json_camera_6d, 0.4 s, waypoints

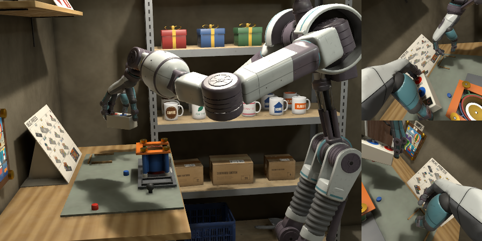R -289 -10 1965, 3 98 22, -86 14 -49, 34, tips 21 31 153, 34 85 155, 9 85 155. L -233 -21 1712, 1 98 21, 89 9 -45, 107, tips 21 4 154, 34 -123 155, 9 -123 154. Base. Camera 623, -3 -98 -22
{"right": {"position": [-0.289, -0.010, 1.965], "rotation": [0.506, 0.173, -0.845, -0.862, 0.135, -0.489], "gripper": 0.034, "thumb": [0.021, 0.031, 0.153], "index": [0.034, 0.085, 0.155], "middle": [0.009, 0.085, 0.155]}, "left": {"position": [-0.233, -0.021, 1.712], "rotation": [0.460, -0.197, 0.866, 0.888, 0.086, -0.452], "gripper": 0.107, "thumb": [0.021, 0.004, 0.154], "index": [0.034, -0.123, 0.155], "middle": [0.009, -0.123, 0.154]}, "base": [0.000, 0.000, 0.000]}

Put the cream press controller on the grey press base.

{"right": {"position": [-0.289, -0.010, 1.965], "rotation": [0.506, 0.174, -0.845, -0.862, 0.136, -0.488], "gripper": 0.034, "thumb": [0.021, 0.031, 0.153], "index": [0.034, 0.085, 0.155], "middle": [0.009, 0.085, 0.155]}, "left": {"position": [-0.142, 0.040, 1.680], "rotation": [0.087, -0.210, 0.974, 0.996, -0.005, -0.090], "gripper": 0.092, "thumb": [0.021, -0.005, 0.155], "index": [0.034, -0.119, 0.156], "middle": [0.009, -0.118, 0.155]}, "base": [0.000, 0.000, 0.000]}
